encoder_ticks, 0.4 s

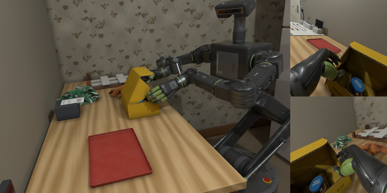R joints 70 50 -75 131 6 -99 146, 531 -196 103, 81 29 -51, 44 -88 18, 26, tips 18 30 124, 21 75 126, 3 67 125, -13 66 121, -27 65 109. L joints 79 26 -85 115 8 -88 147, 565 4 104, 67 -55 -51, -70 -69 -18, 27, tips 18 -28 124, 20 -73 126, 4 -66 125, -12 -62 120, -28 -64 110. Torso joints 228. Base. Camera 971 932 456, -36 -87 -33, -91 40 -8
2842,2614,1191,3542,2113,920,3713,26,18,30,124,21,75,126,3,67,125,-13,66,121,-27,65,109,2946,2338,1083,3354,2145,1041,3719,27,18,-28,124,20,-73,126,4,-66,125,-12,-62,120,-28,-64,110,228,0,0,2048

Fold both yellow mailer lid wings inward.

2842,2616,1192,3543,2117,925,3711,30,16,25,124,21,68,126,4,69,125,-13,71,121,-27,72,109,2946,2338,1083,3352,2149,1046,3714,31,16,-25,124,21,-70,125,5,-70,126,-13,-71,122,-28,-72,110,228,0,0,2048
